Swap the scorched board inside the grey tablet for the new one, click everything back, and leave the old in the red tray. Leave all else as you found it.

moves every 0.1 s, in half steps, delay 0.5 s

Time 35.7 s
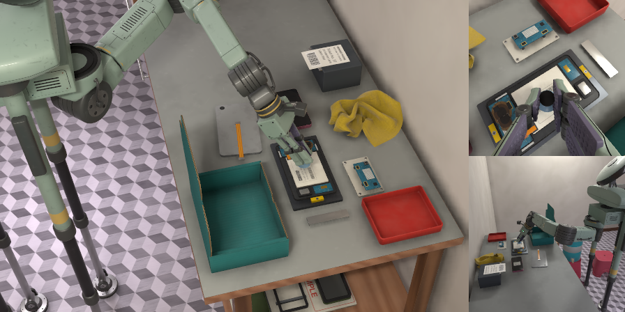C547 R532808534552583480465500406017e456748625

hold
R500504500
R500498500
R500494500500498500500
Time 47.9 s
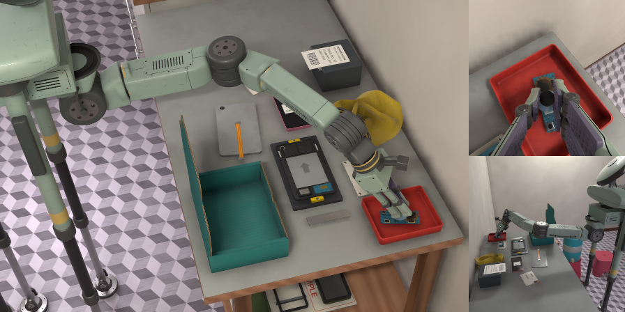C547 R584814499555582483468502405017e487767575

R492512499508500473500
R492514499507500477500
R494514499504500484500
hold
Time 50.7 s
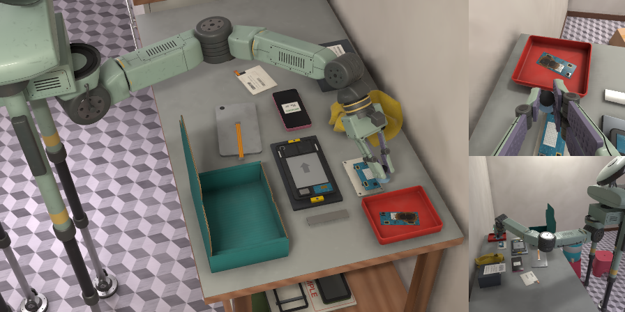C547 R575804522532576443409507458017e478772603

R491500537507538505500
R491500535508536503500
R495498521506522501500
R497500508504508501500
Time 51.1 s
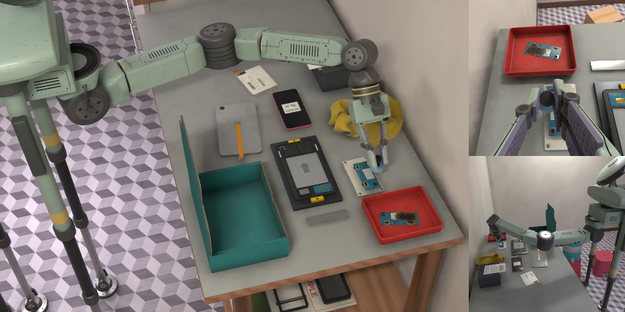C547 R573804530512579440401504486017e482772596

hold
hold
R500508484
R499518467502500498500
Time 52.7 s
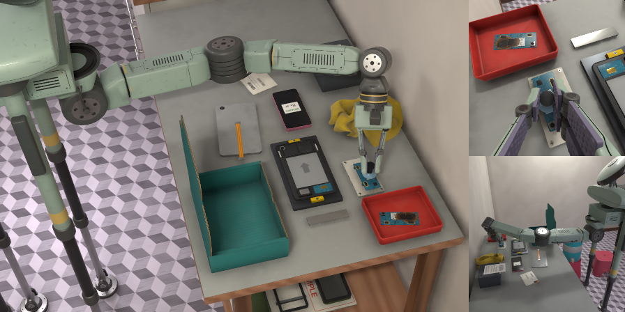C547 R570811530496582443401502510017e485773585

R500476500
R500490500
hold
hold
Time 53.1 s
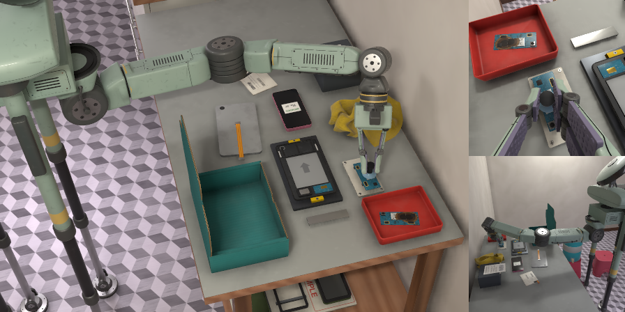C547 R570811530496582443401502510017e485773586

R500508500
R500516500502498500500
R500520500
R500516500
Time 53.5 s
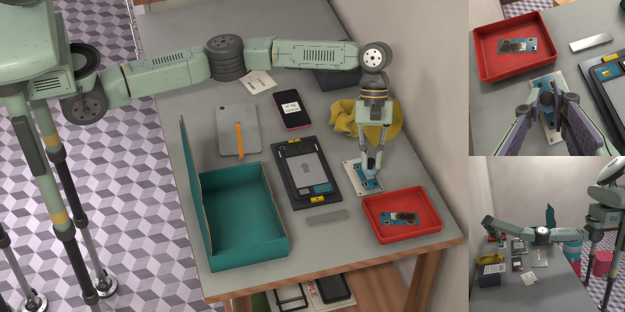C547 R570808530496582443401502510017e485771585

R500516500
R500516500
R500514500
hold
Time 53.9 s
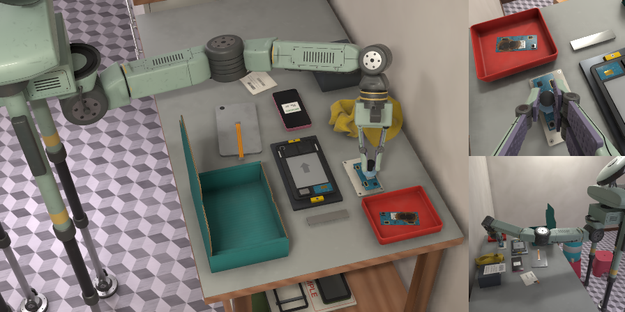C547 R570810530497583444400502509017e485773586

R500506500
R500498500502500500500
R500484500500500500500
R500472500
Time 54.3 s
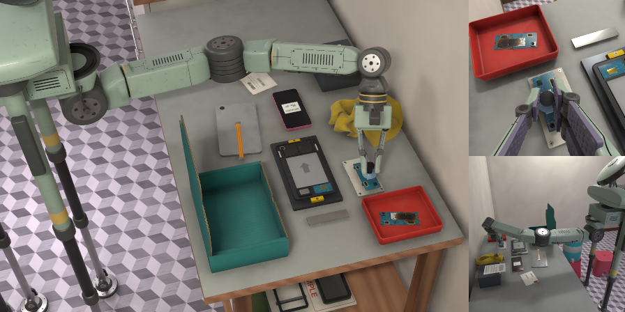C547 R570812530497582443400503509017e485774587

R500476500
hold
hold
hold
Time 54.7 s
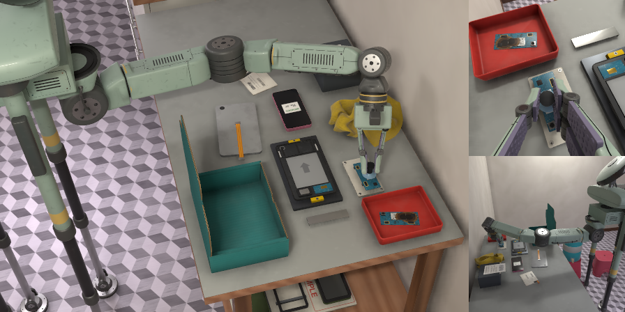C547 R570810530497582443400503509017e485773586

R500508500
R500516500502502502500
R500520500
R498518500
R498518500
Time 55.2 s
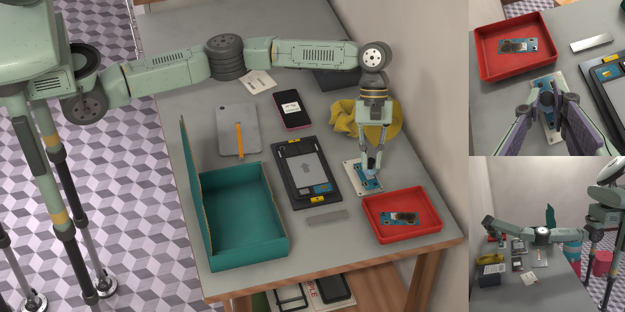C547 R570808530497582443400503509017e485772586

R500518500
hold
hold
R502508500
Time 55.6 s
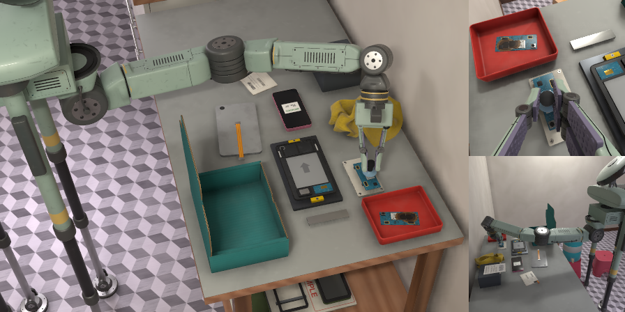C547 R570811530496583444401501510017e486773585

R502498500500500500500
R500484500
R500472500
R500474500
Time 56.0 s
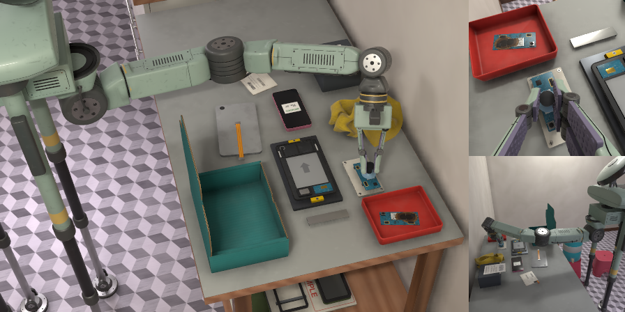C547 R570812530496582443401502510017e485774585

hold
hold
hold
hold
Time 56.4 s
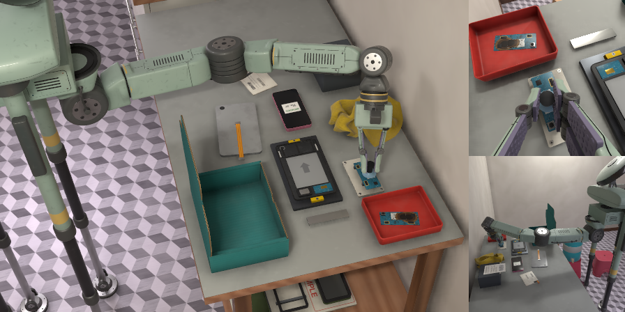C547 R570808530496582443401502510017e485772585

hold
R485496508500492500500
R469490516500484500500
R464488523500474500500
R465490519498466500500
R465496517498462500500
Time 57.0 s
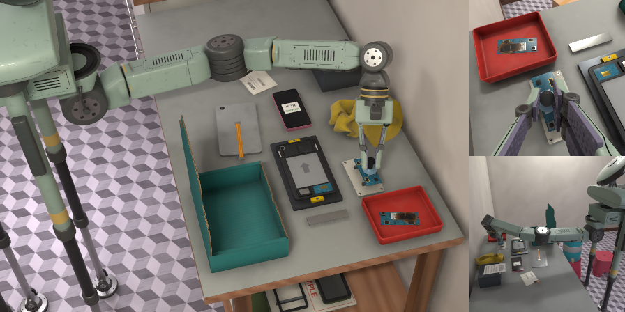C547 R570808530496582443401502510017e486771585

R465496519498460500500
R465496519498460502500
R467496519500460502500
R467498519500460500500
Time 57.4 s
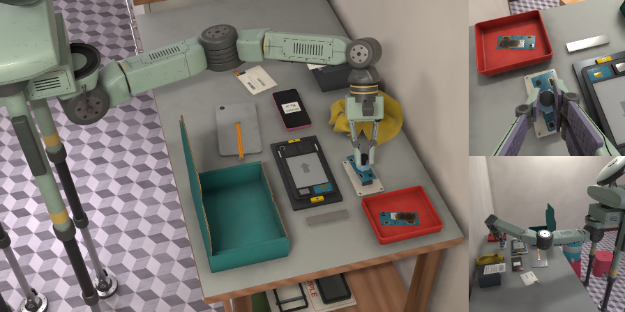C547 R564806533506582444400503493017e478773603

R467498519500462500500
R467498518500462502500
R467498519500460502500
R465498519500460500500
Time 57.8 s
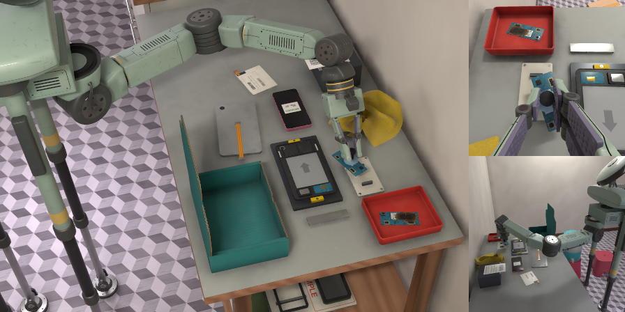C547 R556805537523582448407502464017e468771618

R467498519500460500500
R465500519500460502500
R465502519500458502500
R467500519500460500500
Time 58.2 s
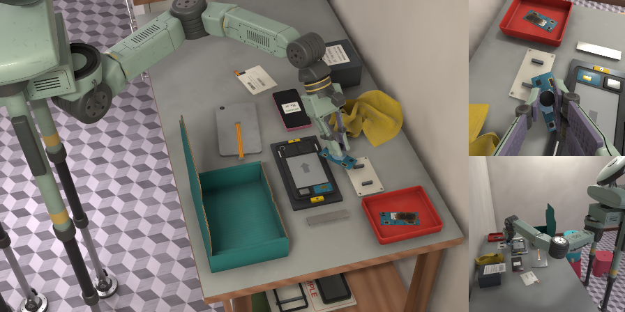C547 R549805541536582456421502439017e459765627

R467502519500460500500
R467504519500460502500
R465504519500458502500
R465504519500460500500
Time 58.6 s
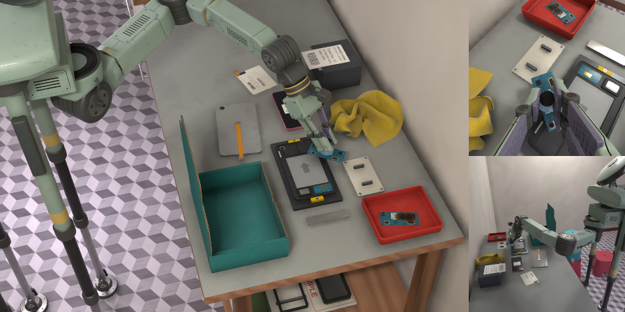C547 R543805544546582467439502421017e452757631

R465506519500462500500e497502504
R465514519500474500500e497518510
R467518516500486502500e490516513
R480514511500494502500
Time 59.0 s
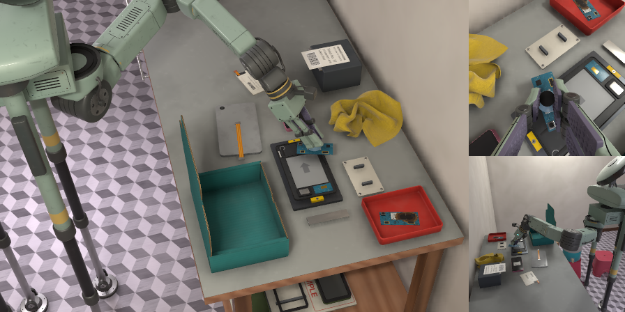C547 R535805549554582483468502405017e447749632

R493504503
R500500500500500500500
hold
R500500500
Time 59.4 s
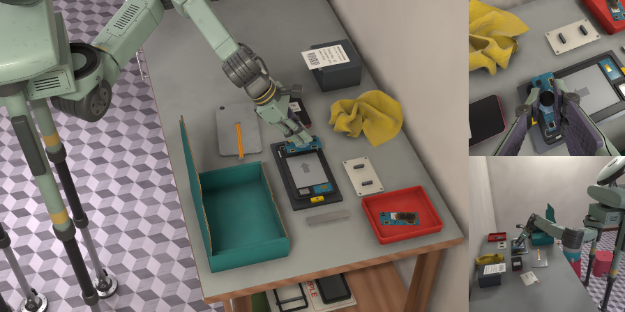C547 R528808553557582494487502401017e446750633

R500504500
R502510500
R502512500500500498500
R500510500
R498508500
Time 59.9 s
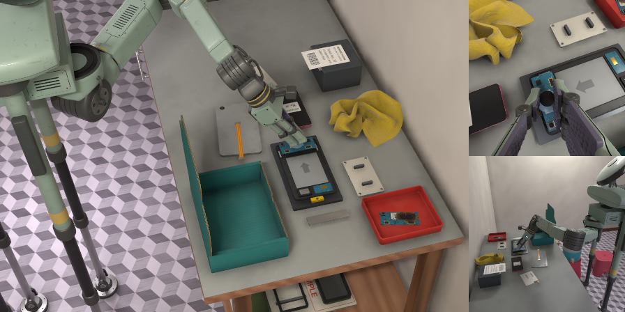C547 R527808553557582495487502401017e445750634

R500506500
R500504500
hold
hold
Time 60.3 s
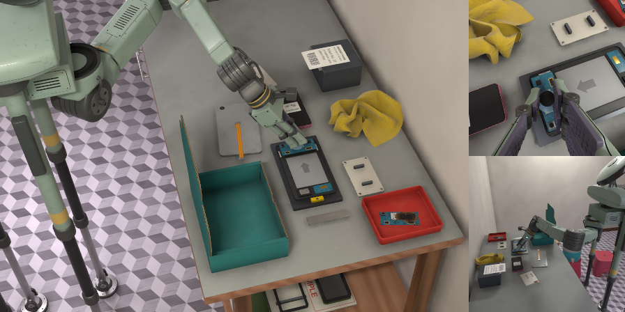C547 R527810553557582495487502401017e445751634

R498504500505500491500
R494506499509500481500
R492508497511498477500
R492510497511500477500
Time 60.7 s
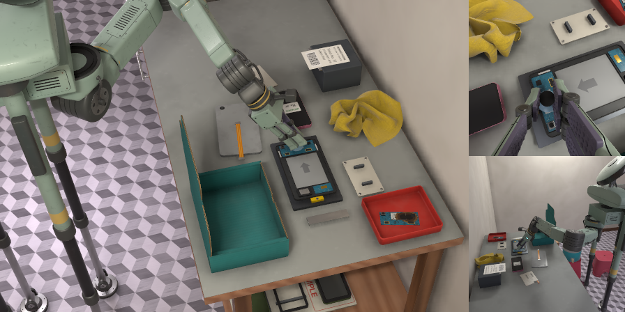C547 R527811553557582495487502401017e445752634

R492512497512500475500
R492512497511500477500
R496512497508500485500
R500512498
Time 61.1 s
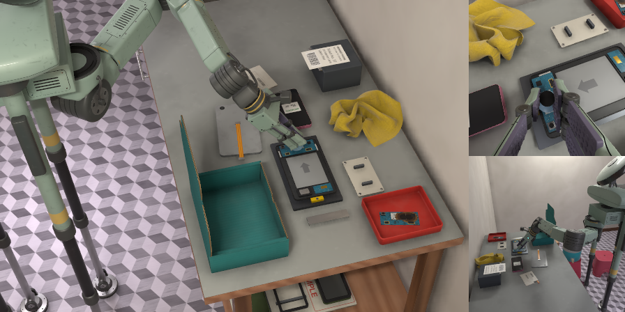C547 R526810553567574499489509401017e445751634

hold
hold
R500504500
R500496500
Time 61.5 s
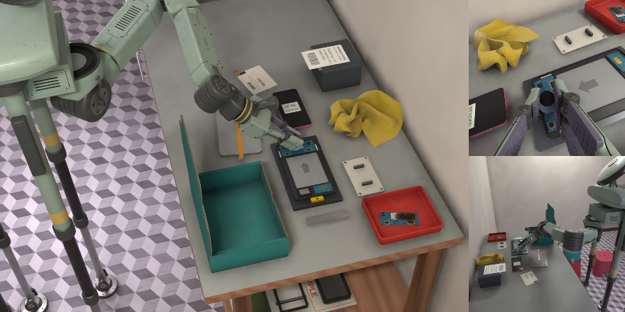C547 R525810553578563504491517402017e447752633

R500486500e494484497
R499474504
R490474525500502502500
R480480552497504504500
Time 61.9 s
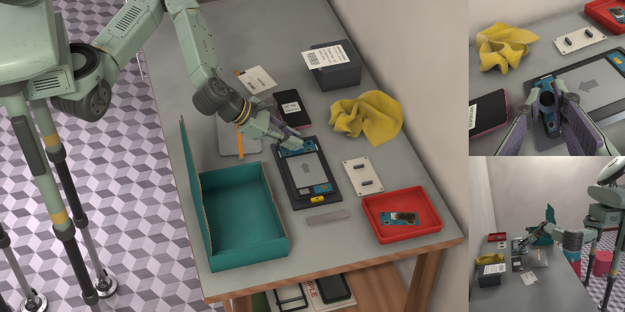C547 R525810553577564504491517402017e447752633

R473486575497510506500
R467490590497514508500e365498553
R464496594497516510500e356498544
R462498596496516512500e358498530
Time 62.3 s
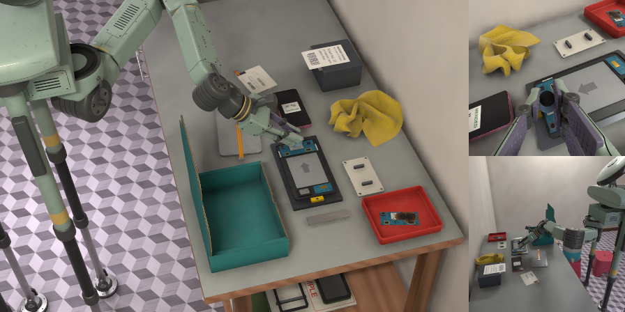C547 R524806554576564504490517402017e443748634

R464500596496516512500e372502516
R464502598496516512500
R466504596496516512500
R466506596498516512500
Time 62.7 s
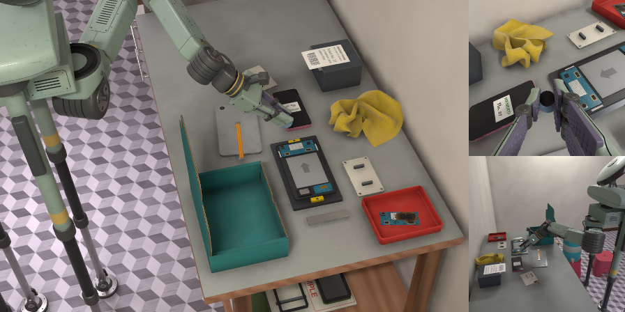C547 R517804572573568496481514403017e417748645

R464506596500518514500
R462506596500518514500
R462506596498516512500
R465506592500516512500
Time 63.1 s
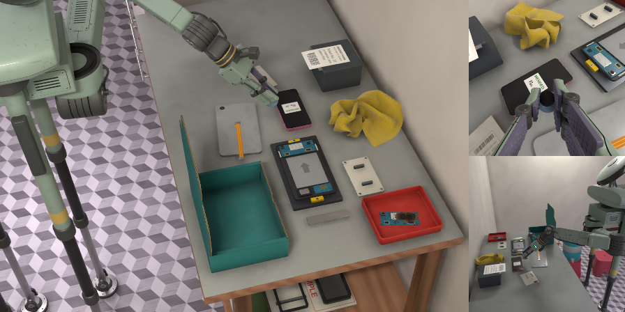C547 R509804595565574484467508406017e392750647

R470506583501514510500
R474504567501512510500
R484504540501508506500
hold
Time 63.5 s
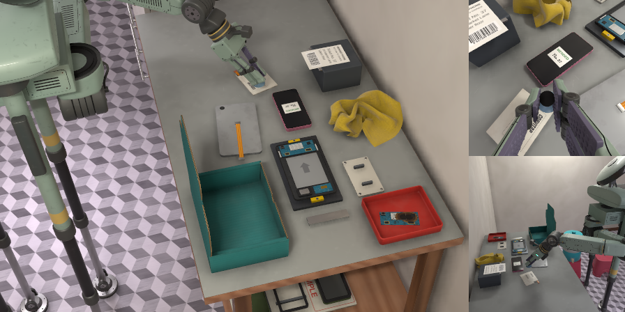C547 R502805612557579477457504410017e379759647

hold
hold
R516510490500498502500
R529520482
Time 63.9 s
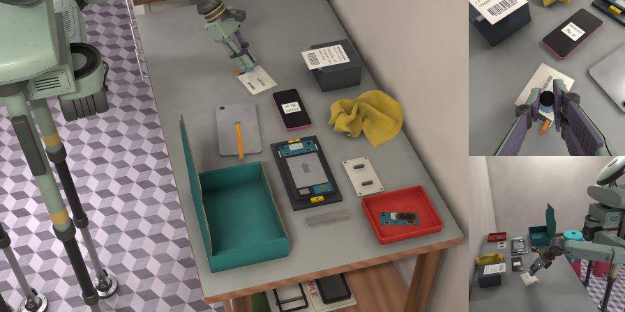C547 R497806626550582472449501414017e376764647

R533530481501500504500
R524532485
R515528492
R509522495
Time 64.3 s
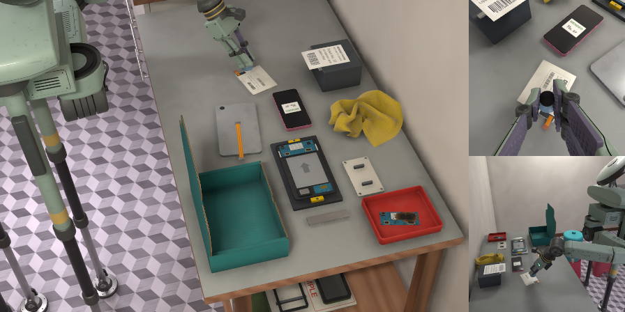C547 R499807625549582472450501414017e377763648

R502520498
R500516500
R500514500
hold
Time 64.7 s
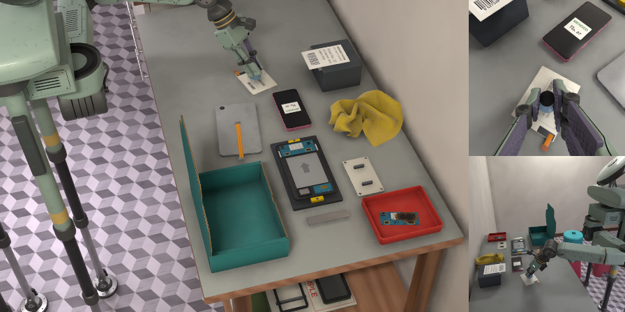C547 R503813622548583473449501414017e384764649

R500508500
R498500500500500500500
R498486500
R500474500
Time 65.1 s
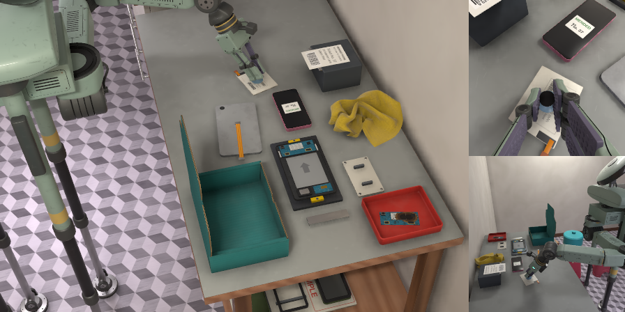C547 R504814622549583473449501414017e384765649

R500476500
R500490500
hold
hold
R504486484
